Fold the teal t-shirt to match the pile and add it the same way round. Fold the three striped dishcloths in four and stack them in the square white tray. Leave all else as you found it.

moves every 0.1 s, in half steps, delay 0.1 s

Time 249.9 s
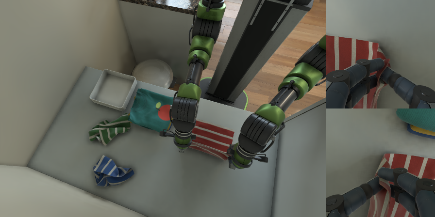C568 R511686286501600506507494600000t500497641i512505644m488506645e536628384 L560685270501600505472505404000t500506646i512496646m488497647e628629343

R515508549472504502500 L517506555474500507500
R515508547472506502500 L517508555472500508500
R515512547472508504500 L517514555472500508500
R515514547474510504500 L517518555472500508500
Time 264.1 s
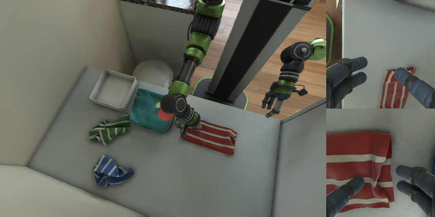C568 R519702306500600500405500532042t500469646i512529647m488529647e536629389 L603677316488591459475458413036t500527646i512474646m488474647e698612360

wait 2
R506500500t500503499i500498500m500498500
R512500499t500513497i500491498m500491498
R516500497t500504499i500498499m500498499
R516502499t500512497i500490498m500490498
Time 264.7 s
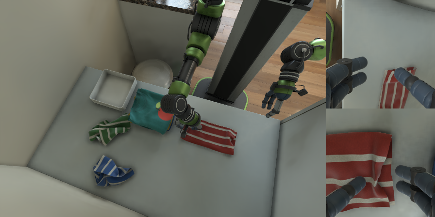C568 R520702306500600500405500532035t500474645i512526646m488526646e536629389 L603677316488591459475458413036t500527646i512474646m488474647e698612360

R512506499t500496501i500502501m500501501
R506510502i500502501
R502514502
R500516502t500497501
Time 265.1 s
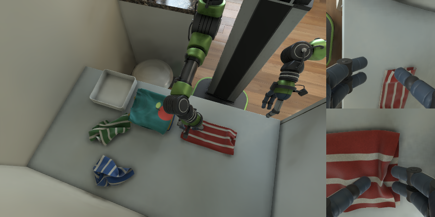C568 R522703305500600500405500532029t500476644i512523646m488523646e536629389 L603677316488591459475458413036t500527646i512474646m488474647e698612360

R500514502
hold
hold
Rm500501500
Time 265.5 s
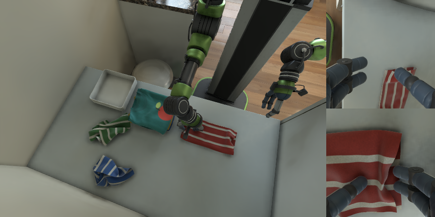C568 R522705305500600500405500532033t500474645i512525646m488524646e536629389 L603677316488591459475458413036t500527646i512474646m488474647e698612360

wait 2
R502502502t500503500i500498500m500498500
R504502500t500512497i500491498m500491498
Rt500523492i500483495m500482495
R504502500t500528487i500477492m500477492
R504500500t500521489i500481493m500481493
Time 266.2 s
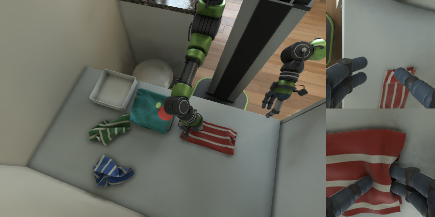C568 R522705305500600500405500532014t500485642i512517644m488517644e536629389 L603677316488591459475458413036t500527646i512474646m488474647e698612360

R506500500t500510496i500489497m500489497
Rt500505499i500492498m500492498
R506500502t500507499i500491498m500491498
R506500502m500491497
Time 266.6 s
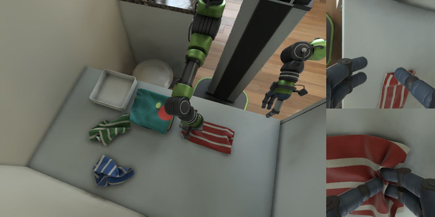C568 R523705305500600500405500532000t500495639i512509643m488508643e536629389 L603677316488591459475458413036t500527646i512474646m488474647e698612360

R506500500t500511495i500488495m500488495
R508502500t500515492i500484493m500484493
R512502497t500516491i500483492m500483492
hold
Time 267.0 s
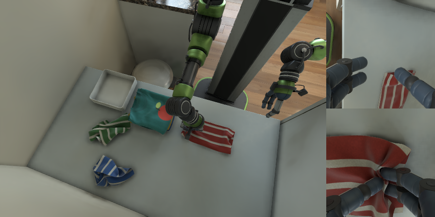C568 R524705305500600500405500532000t500495640i512508644m488508644e536629389 L603677316488591459475458413036t500527646i512474646m488474647e698612360

Rm500483492
hold
hold
Rt500517491
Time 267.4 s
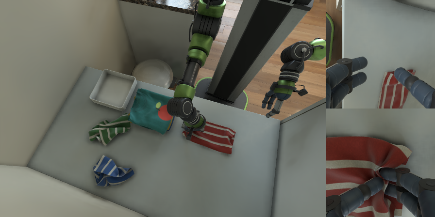C568 R525705304500600500405500532000t500496640i512508644m488508644e537629389 L603677316488591459475458413036t500527646i512474646m488474647e698612360

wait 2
R502494502500500502500i500483492
R504484500
R508470500500500506500i500482492
R514458495502500506500m500482491
R518454495502500508500
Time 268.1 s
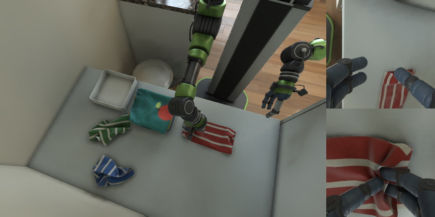C568 R526703304498600500405498532000t500496640i512508645m488508644e537629389 L603677316488591459475458413036t500527646i512474646m488474647e698612360

R522454493502500508500i500482491
R526458493503500510500
R530460492505500512500
R533464490505500514500
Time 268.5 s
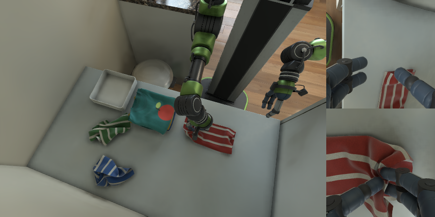C568 R529696303494600502405493532000t500496640i512508645m488508644e538629390 L603677316488591459475458413036t500527646i512474646m488474647e698612360

R537466488505500514500
R541470486505500516500
R543474485505500516500
R541480488505500514500
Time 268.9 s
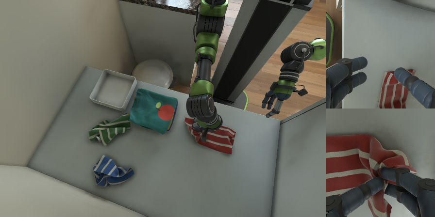C568 R535691301486599505406485531000t500496640i512508645m488508644e539629389 L603677316488591459475458413036t500527646i512474646m488474647e698612360

R533484490503500510500
R522490495
Rt500517490
R504498502
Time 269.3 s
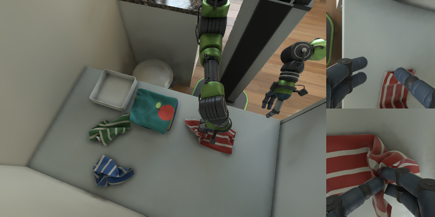C568 R539689299480598507407479531000t500496640i512508645m488508644e541629387 L603677316488591459475458413036t500527646i512474646m488474647e698612360

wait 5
R498500504
hold
hold
R490500505498500498500
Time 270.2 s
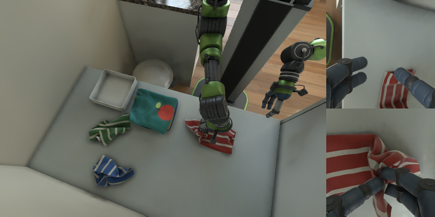C568 R540689299480598507407479531000t500496640i512508645m488508644e541629387 L603677316488591459475458413036t500527646i512474646m488474647e698612360

R482502507498500494500
R469508512495500488500
R459512514495500482500
R453516517493500480500
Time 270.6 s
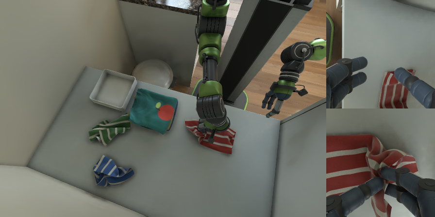C568 R538689299483598505407482531000t500496640i512508645m488508644e540629388 L603677316488591459475458413036t500527646i512474646m488474647e698612360

R451518517493500478500
R455522517493500478500
R459524516493500478500
R461526514493500478500
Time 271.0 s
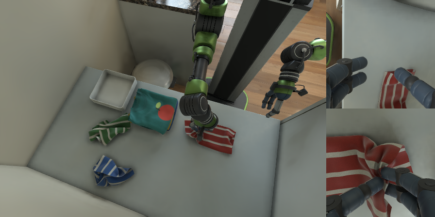C568 R531692302494600502405494531000t500496640i512508645m488508644e538629390 L603677316488591459475458413036t500527646i512474646m488474647e698612360

R463528514493500476500
R467530512493500476500
R469530512491500477500
R477528511493500480500
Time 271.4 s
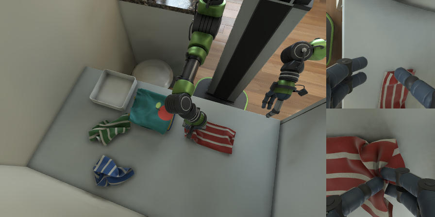C568 R525697303506600498405507531000t500496640i512508645m488508644e536629389 L603677316488591459475458413036t500527646i512474646m488474647e698612360

R482524509493500484500
hold
hold
hold
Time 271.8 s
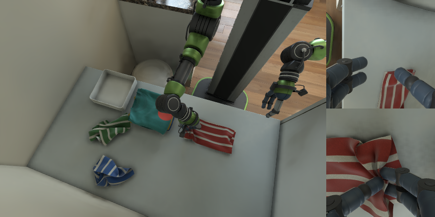C568 R522701305516599495406517531000t500496640i512508645m488508644e534629388 L603677316488591459475458413036t500527646i512474646m488474647e698612360

R498500502
hold
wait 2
R498498502t500514493i500485493m500485493
R494498504t500503500i500495498m500495498
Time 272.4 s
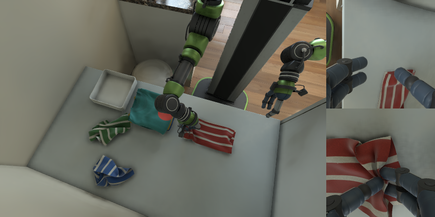C568 R522701305516598494406517531000t500496640i512508645m488508644e534629388 L603677316488591459475458413036t500527646i512474646m488474647e698612360

R492498504t500489504i500507501m500507501
R490500507t500486505i500509502m500509502
R490500505t500482505i500513502m500513502
R488500507t500491502i500507501m500507501
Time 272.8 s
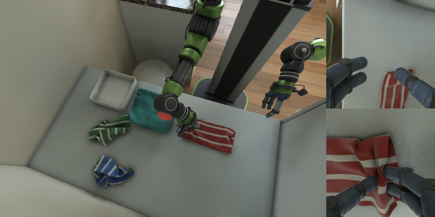C568 R521701305516598494406517531012t500485644i512514646m488514646e534629388 L603677316488591459475458413036t500527646i512474646m488474647e698612360

R488498505t500494500i500506500m500506500
R488498507i500504500
R488496507i500503500m500503500
R488494507t500498500i500502500
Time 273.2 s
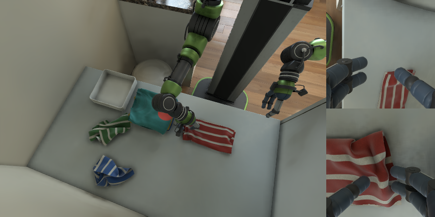C568 R519701306516598494406517531027t500477645i512522647m488522646e534629388 L603677316488591459475458413036t500527646i512474646m488474647e698612360

R486492507
R486490507i500501500m500502500
R486490507i500501500
R486490507t500496500i500505500m500505500 Lt500496500i500504500m500505500
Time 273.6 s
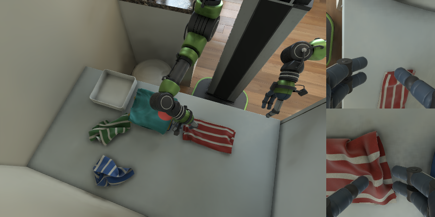C568 R517700306516598494406517531030t500475645i512523647m488523646e533629388 L603677316488591459475458413036t500527646i512474646m488474647e698612360

R490490505502502500500t500490500i500510500m500509500 Lt500496499i500503499m500504499
R494488502t500491500 Lt500486496i500510498m500511497
R498484502506504500500 Lt500497499i500502499m500503499
R498478502506504500500 Lt500489497i500508498m500509498
